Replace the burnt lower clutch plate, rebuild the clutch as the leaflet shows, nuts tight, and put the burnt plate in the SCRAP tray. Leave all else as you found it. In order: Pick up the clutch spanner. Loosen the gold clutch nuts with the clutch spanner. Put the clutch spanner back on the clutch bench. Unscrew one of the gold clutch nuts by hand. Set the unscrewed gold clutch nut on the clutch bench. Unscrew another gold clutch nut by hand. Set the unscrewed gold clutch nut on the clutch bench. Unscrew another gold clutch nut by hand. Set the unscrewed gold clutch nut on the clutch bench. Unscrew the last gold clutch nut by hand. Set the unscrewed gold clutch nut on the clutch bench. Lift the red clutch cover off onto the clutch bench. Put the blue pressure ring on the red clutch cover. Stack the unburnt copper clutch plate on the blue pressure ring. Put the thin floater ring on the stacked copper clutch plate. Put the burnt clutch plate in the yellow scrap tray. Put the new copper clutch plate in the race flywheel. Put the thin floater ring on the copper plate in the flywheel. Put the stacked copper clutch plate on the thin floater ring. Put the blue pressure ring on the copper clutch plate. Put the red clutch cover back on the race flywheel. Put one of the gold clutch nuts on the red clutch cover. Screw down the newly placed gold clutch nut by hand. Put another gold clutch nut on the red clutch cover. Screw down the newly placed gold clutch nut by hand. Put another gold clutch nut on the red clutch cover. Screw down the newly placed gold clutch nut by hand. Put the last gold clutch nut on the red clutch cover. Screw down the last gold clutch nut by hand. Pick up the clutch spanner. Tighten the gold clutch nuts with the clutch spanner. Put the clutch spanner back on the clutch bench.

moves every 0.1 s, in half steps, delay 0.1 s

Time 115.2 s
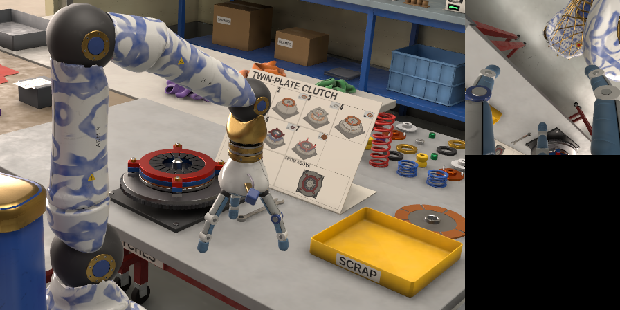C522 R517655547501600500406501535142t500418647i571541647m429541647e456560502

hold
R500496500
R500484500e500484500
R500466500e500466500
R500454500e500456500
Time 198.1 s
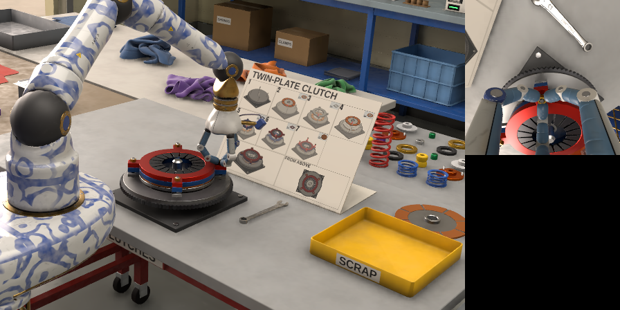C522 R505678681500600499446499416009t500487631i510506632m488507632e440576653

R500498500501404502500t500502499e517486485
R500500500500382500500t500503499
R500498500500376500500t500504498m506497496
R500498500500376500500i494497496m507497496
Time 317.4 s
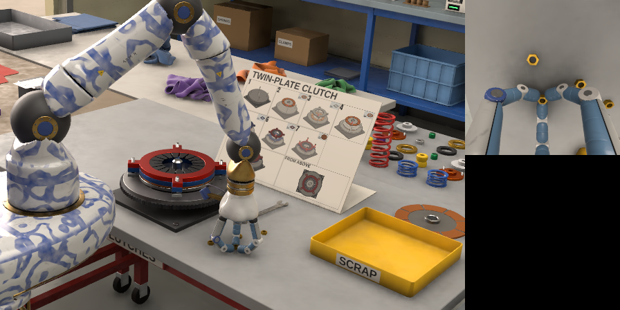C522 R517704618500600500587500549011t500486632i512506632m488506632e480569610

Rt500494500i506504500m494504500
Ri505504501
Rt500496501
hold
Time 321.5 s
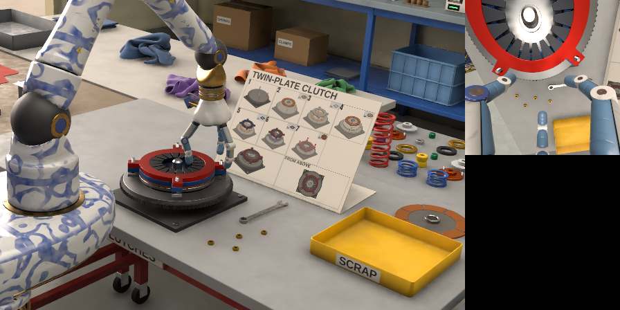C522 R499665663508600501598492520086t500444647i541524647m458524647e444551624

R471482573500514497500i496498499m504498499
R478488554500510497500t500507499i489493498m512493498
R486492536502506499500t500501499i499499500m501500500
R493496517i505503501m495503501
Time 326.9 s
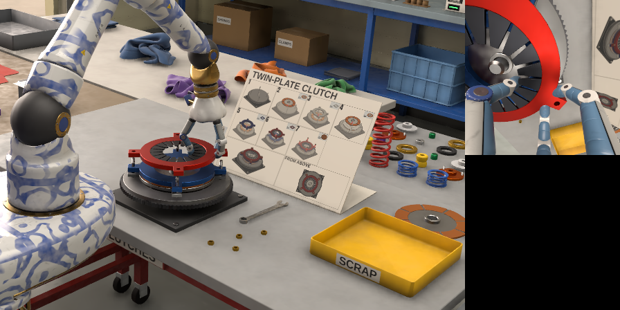C522 R498669682512599501599488510045t500454646i516515644m482515644e443558636

Ri477476482m525477481
hold
R500496497500500506500
hold
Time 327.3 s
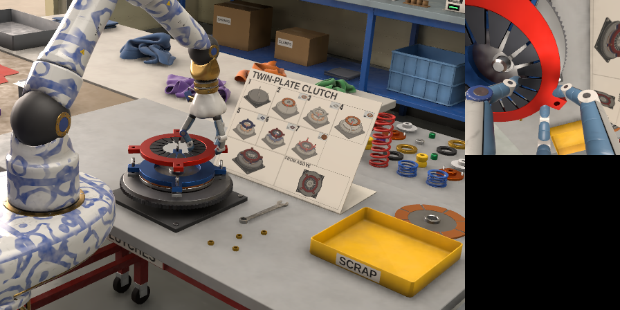C522 R498668682512599501599488510045t500454646i517515644m482515644e443558635

hold
hold
R497494500500500506500i478476483
R491494505
R476494516
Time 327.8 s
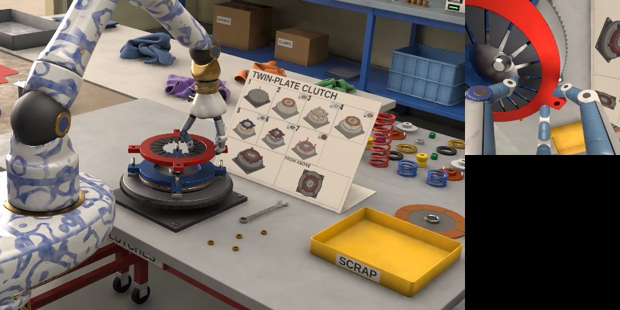C522 R498668681511599501599489510045t500454646i517515644m482515644e443558635

R453494528
R431494542
R414494554m524476482
R407492558
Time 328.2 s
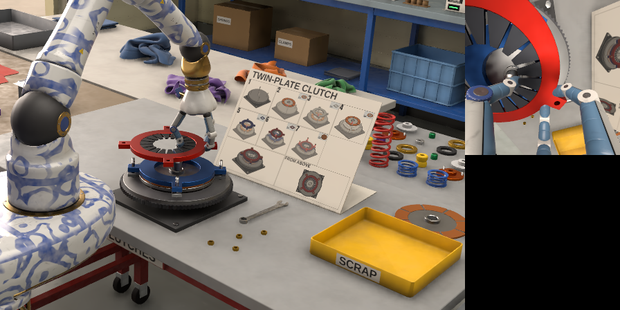C522 R489667687510599501599490510045t500454646i517515644m482515644e439558637

R404492558500500503500
R404492558
R404492561
R404492561500500503500
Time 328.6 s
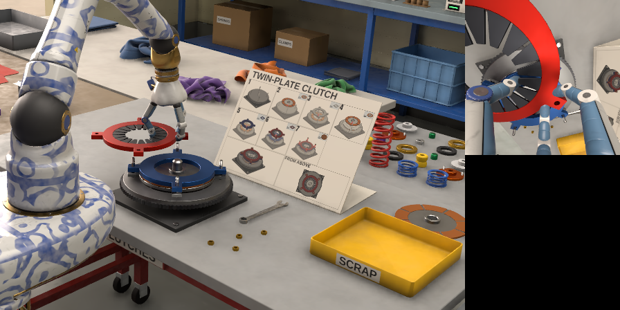C522 R469667700511599501599489510045t500454646i517515644m482515644e429559641

R404494558
R404492558
R407492558i479476484m523476482
R411494557
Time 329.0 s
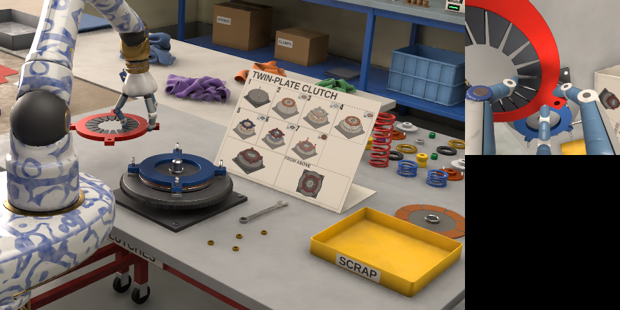C522 R449666713512599501599488510045t500454646i517515644m482515644e419563646

R426502546
R450514531
R474526515
R490536506500500503500
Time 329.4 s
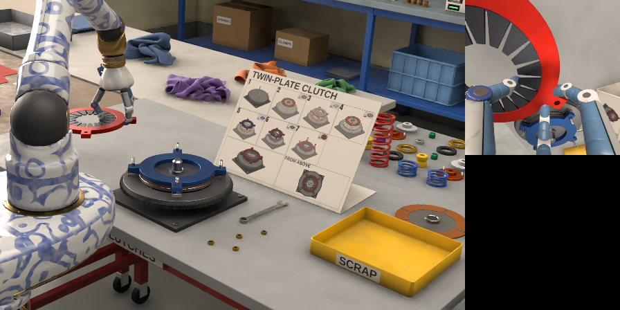C522 R434668723512599501599488510045t500454646i517514644m483515644e413569651

R498540501
R502542499
R500542497m522475482
R500542497
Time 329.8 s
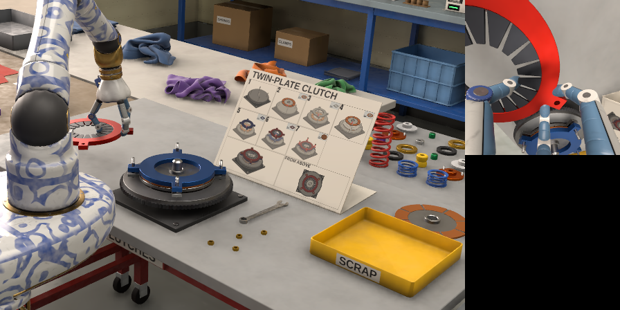C522 R432677724512599501599488510045t500454646i517514644m483515644e412574654

R499540498
R500540497
R499540498
R499540498
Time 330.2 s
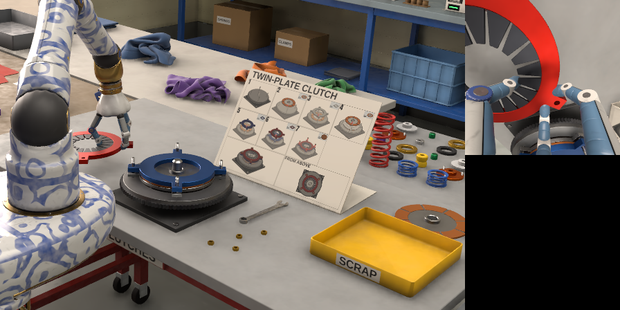C522 R432687724512599501599488510045t500454646i517514644m483515644e412579657

R499536498501500502500
R499526498502500493500
R497516497501500492500i480476484m521475482
R496510498502500496500
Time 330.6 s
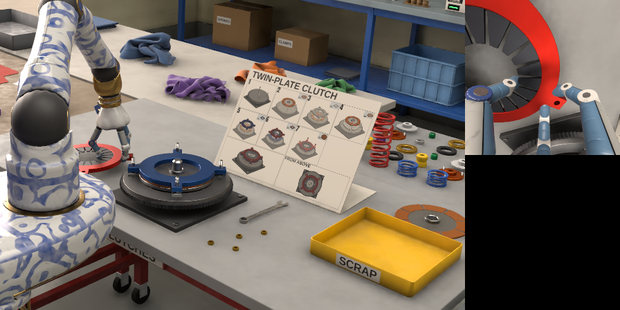C522 R432695724515599501598485510045t500454646i517514644m483515644e410584660

R500504500
R500498500500500503500
R499496498
hold
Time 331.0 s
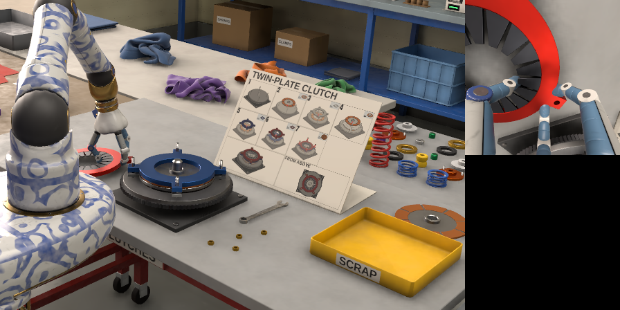C522 R432697724518598502598482510045t500454646i517514644m482515644e408585660

hold
hold
hold
R502498499i481476485m520475483
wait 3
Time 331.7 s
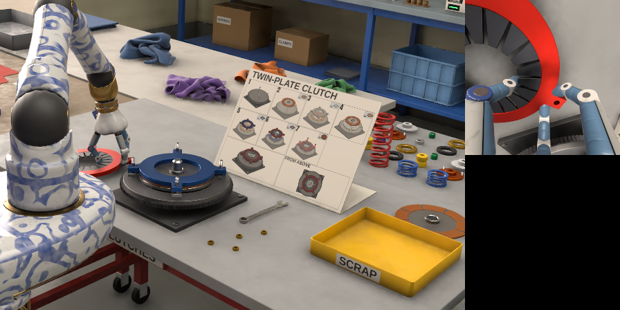C522 R432698724518598502598482510045t500454646i517514644m482514644e408585660

R500496500500500506500t500530491i487479490m514477488
R500498500499500511500t500526493i492482493m510479491
R502500499499500517500t500523495i495483495m506481494
R504500499497500518500t500522496i496485496m505484495
R503500500499500517500t500521496i498487497m503486496
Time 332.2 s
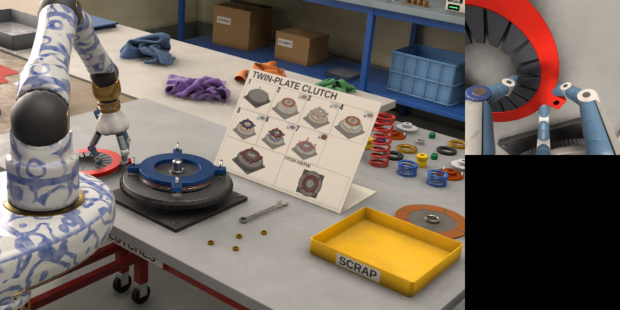C522 R432698724513599501599487510046t500452646i518513644m482514644e411585661

R503498500499500514500t500521496i498488498m503487497
R502496499t500520496i499489498m502488497
Rm501488498
R499496498500500506500t500520497i499490498m501489498
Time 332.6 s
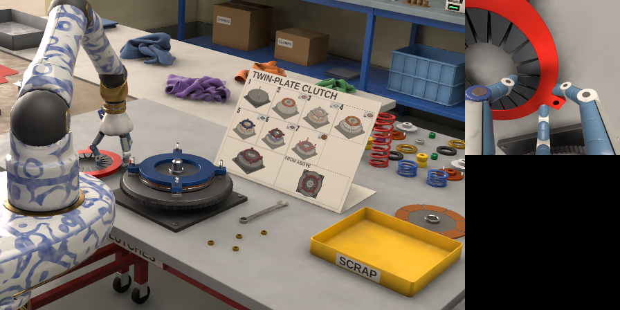C522 R433699724506600501599494510048t500450647i519513645m482513644e416586661

hold
Rt500519497
R500498500500500500500t500515498i499493498m501492498
Rt500505500i500497500m500497500
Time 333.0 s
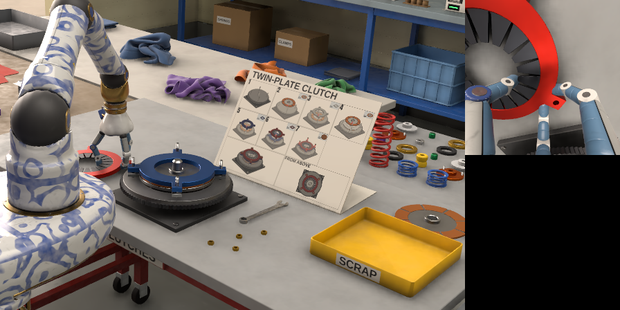C522 R433699724505600501599495510048t500450647i519513645m481514644e417586661

R499498498t500499500i501500500m499500500
Rt500499500i501500500m499500500
Rt500499500i502501500m498500500
Rt500499500i502501500m498501500
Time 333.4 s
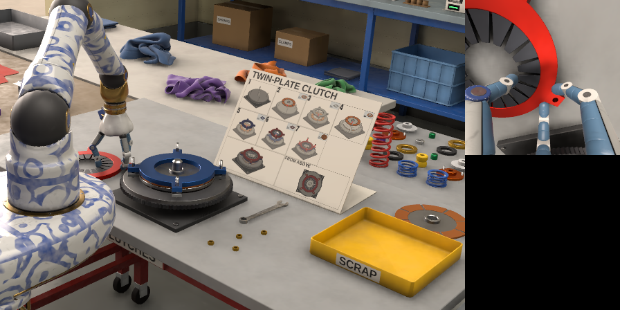C522 R433699724505600501599495510052t500447647i520514645m480515645e416586661

Rt500495500i507503500m492503500
Rt500489500i520509501m478510501
Rt500492499i522510501m478510501
Rt500497500m484508501
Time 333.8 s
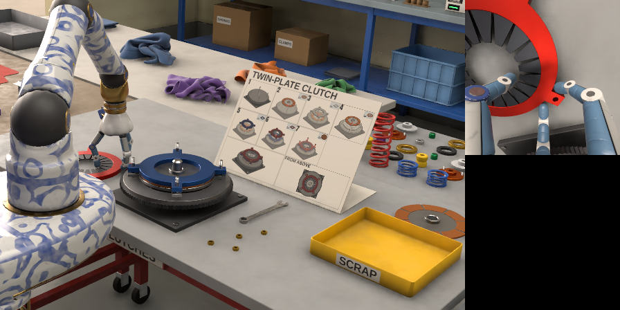C522 R432699724505600501599495510067t500442647i527518646m472518645e416586661

Rt500502499
Rt500504500
Rt500504500m499500500
Rt500504500i501500500
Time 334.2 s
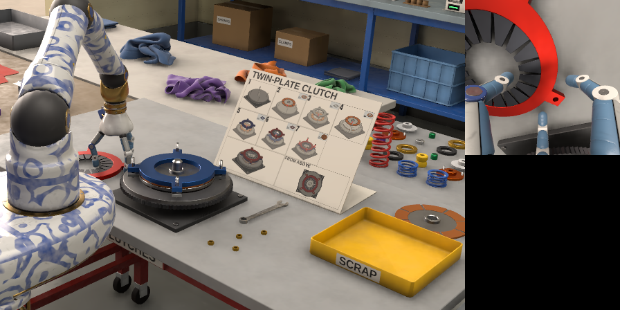C522 R432699724505600501599495510090t500442647i544526646m456526646e416586661

Rt500505500
Rt500505500
Rt500504500
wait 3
Rt500501500
Rt500502500
hold
hold
R500484500
R502464499t500501500i497498500m502498500
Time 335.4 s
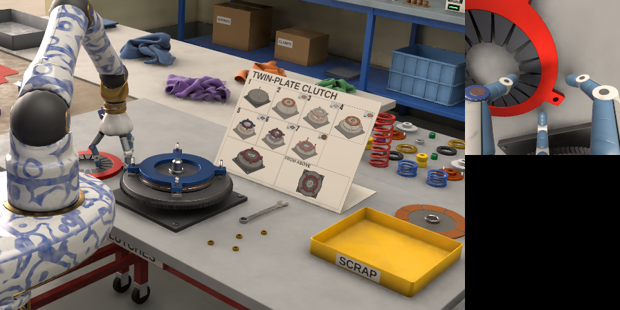C522 R432699724505600501599495510086t500448647i544525646m456526646e416586661

R509444492500502500500t500502500
R517432483t500506500i492496500m508496500
R532426469498506501500t500502500i498499500m502499500
R545426458498508501500t500502500i498499500m502499500
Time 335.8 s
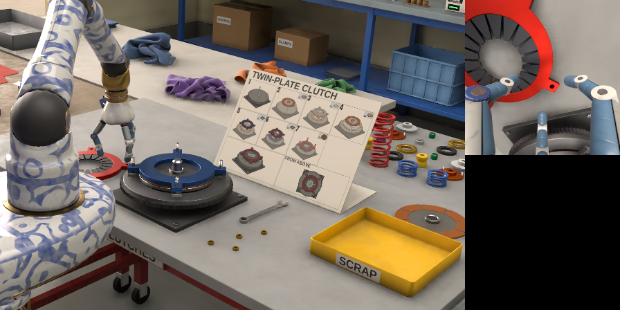C522 R434689722505600501599495509080t500451647i541523646m459524646e417578657

R556428448498510501500t500502500i501500500
R560432444498510501500t500502500
R565444440498510501500
R568456435498512501500
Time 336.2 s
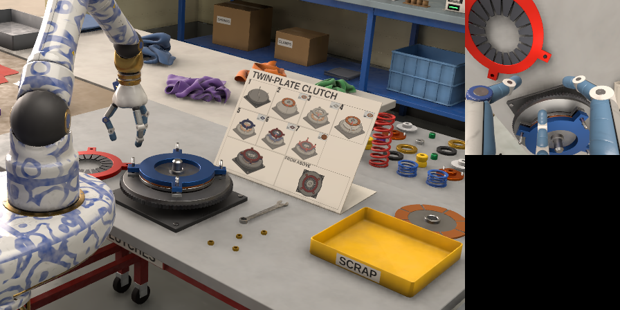C522 R445674712504600501600496502075t500454647i539522646m461523646e421565648

R572468431497514503500
R575478428498514504500
R575484428500514503500
R574486430498514501500
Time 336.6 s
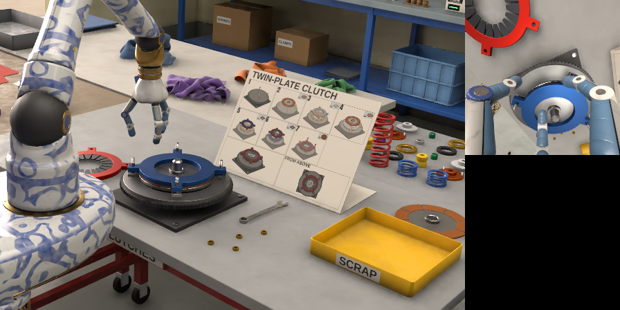C522 R459666698502600500600498493075t500454647i539522646m461523646e428556638

R569488434498512501500
R562490440498510501500
R545492458498508501500
R529494472
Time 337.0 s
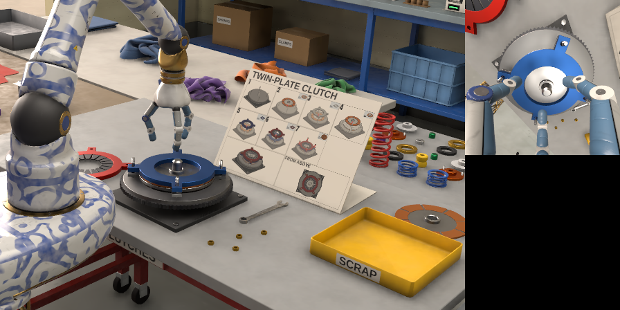C522 R474664683500600501599500484075t500454647i539522646m461523646e434552631

R515498487
hold
R500500500500502500500
hold
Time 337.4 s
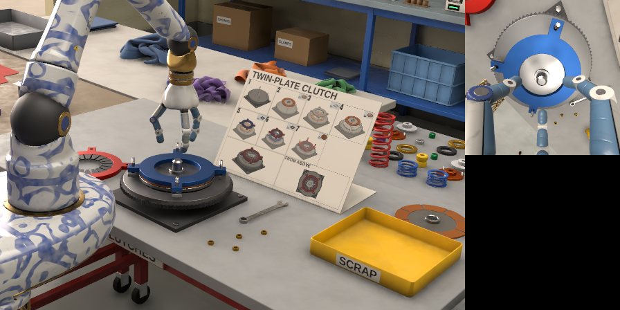C522 R478663680500600500598500482075t500454647i539522646m461523646e435552630

R500502500
R502514499
R502530499500498500500
R502546499
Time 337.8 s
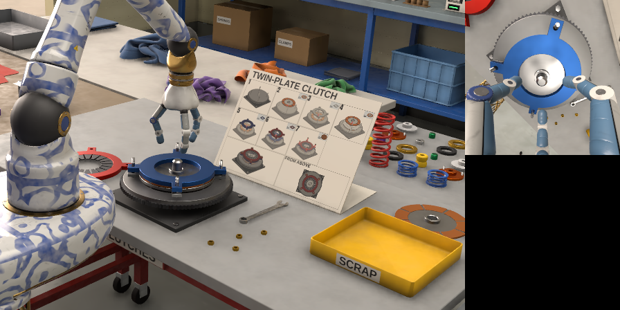C522 R478664680500600500598500482075t500454647i539522646m461523646e436552631

R502554499
R499554498
R499548498
R500536500
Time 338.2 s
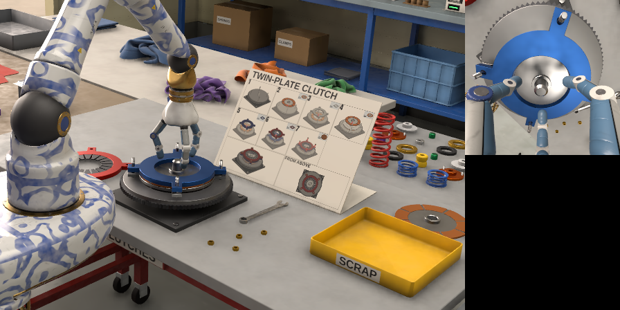C522 R478675679500600500598500482075t500454647i539522646m461523646e438557635

R500526500
R500518500
R499516498
hold
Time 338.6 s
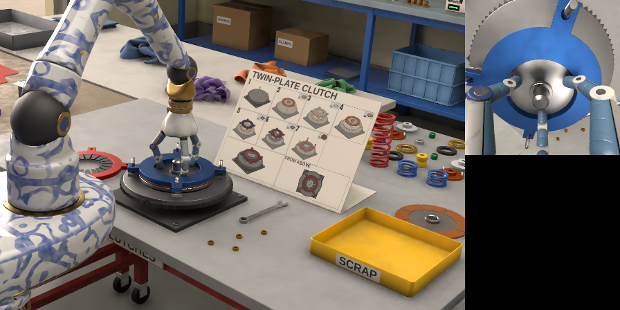C522 R478681679500600500598500483075t500454647i539522646m461523646e440559638

R500512500i500501501
hold
hold
R500514500t500494500i506505501m494504501
R500518500t500486500i512508501m487508501
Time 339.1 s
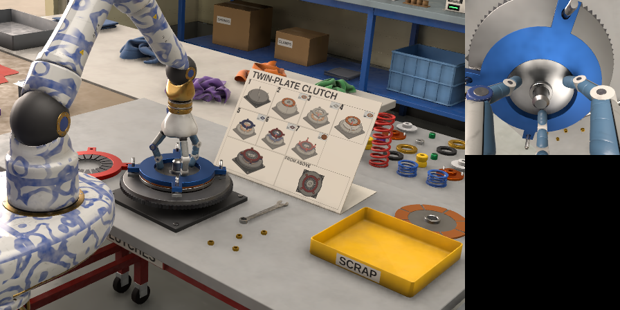C522 R478681679501600501598499483075t500454646i540522646m461522646e440559638

R500520500t500479500i519512501m481512501
R502522499t500481499i522514500m478513500
Rt500481498i524515499m476514499
Rt500480498i527517498m474516498
Rt500479498i530519497m472518498
Rt500477497i532520495m469519496
Rt500475496i534522494m467521495
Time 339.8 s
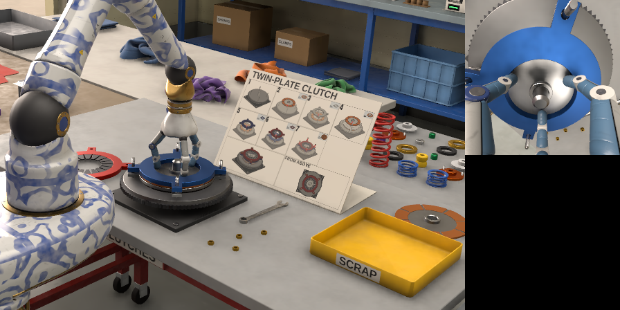C522 R478681679502600501598499483082t500446647i540523647m459523646e440559638

Rt500474496i537523493m464522494
Rt500472496i539525492m463523493
Rt500470495i540526490m461524491
R500522500t500469495i541527489m460525490
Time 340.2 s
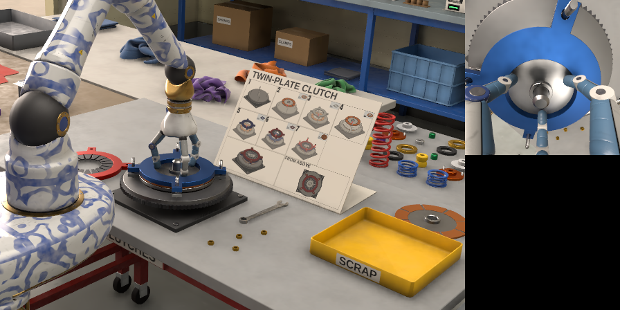C522 R478681679502600500598498482083t500447647i541523647m458524647e439559638

Rt500468494i543528488m459525489
R502524499t500467493i544528486m457526487
Rt500466493i546529485m456527486
Rt500465492i547530483m455528485
Rt500464492i548530483m453529484
R502522499t500463491m452529483
Rt500462491
R502524499i547531483
hold
hold
Rm453529483
Rt500461491
hold
hold
hold
hold
hold
hold
hold
hold
Rm453530483
hold
hold
hold
hold
hold
Ri547532483
hold
hold
hold
hold
hold
Rt500460490
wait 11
Rt500459490
hold
hold
hold
Rm454531483
R501502502498500501500
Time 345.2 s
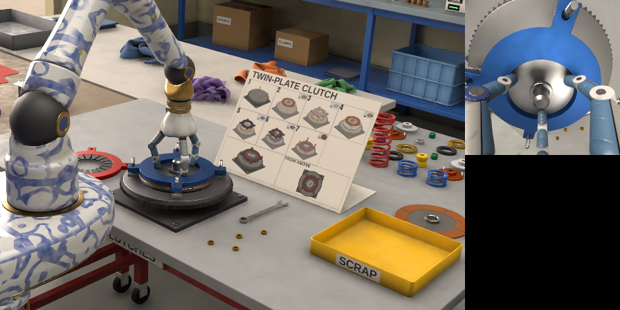C522 R478681680502600501598498483083t500447647i541523647m458524647e439559638

R502504499498500504500
R502504499
R503500497
R503490497
